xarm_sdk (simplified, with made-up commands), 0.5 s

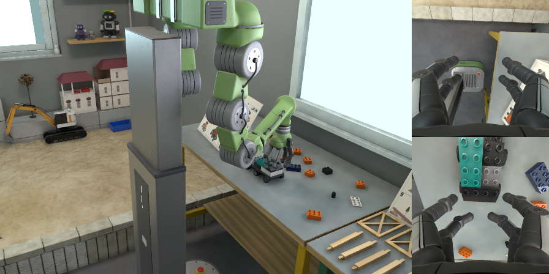R 381 -86 81, 0 1 -100, 99 10 0, 75, tips 19 -45 146, 18 46 147, -18 21 144, -18 -21 144. L 147 594 155, 0 0 -100, 100 1 0, 72, tips 18 44 147, 18 -44 146, -18 -43 147, -18 43 147. Base. Camera -559 -1125 798, 46 79 -40, 87 -49 2
right.set_servo_cartesian([381.2, -86.2, 80.9, 179.9, -0.6, 95.9])
right.set_gripper_position(506)
right.move_thumb(18.6, -45.5, 146.5)
right.move_index(18.4, 45.7, 146.8)
right.move_middle(-18.4, 20.7, 144.0)
right.move_ring(-18.4, -20.6, 144.0)
left.set_servo_cartesian([147.1, 593.9, 154.7, 180.0, 0.1, 90.8])
left.set_gripper_position(486)
left.move_thumb(18.4, 43.9, 146.7)
left.move_index(18.4, -44.2, 146.4)
left.move_middle(-18.4, -43.4, 146.8)
left.move_ring(-18.4, 43.4, 146.8)
base.move(0.0, 0.0, 0.0)

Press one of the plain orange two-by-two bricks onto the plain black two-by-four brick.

right.set_servo_cartesian([456.1, -146.2, 127.6, 179.9, 0.0, 147.2])
right.set_gripper_position(494)
right.move_thumb(18.6, -45.1, 146.7)
right.move_index(18.4, 44.3, 146.8)
right.move_middle(-18.4, 43.9, 146.3)
right.move_ring(-18.4, -44.0, 146.3)
left.set_servo_cartesian([147.3, 594.0, 154.6, 179.9, 0.1, 90.9])
left.set_gripper_position(484)
left.move_thumb(18.4, 43.7, 146.7)
left.move_index(18.4, -44.0, 146.4)
left.move_middle(-18.4, -43.7, 146.8)
left.move_ring(-18.4, 43.7, 146.8)
base.move(-0.1, 0.0, 0.0)
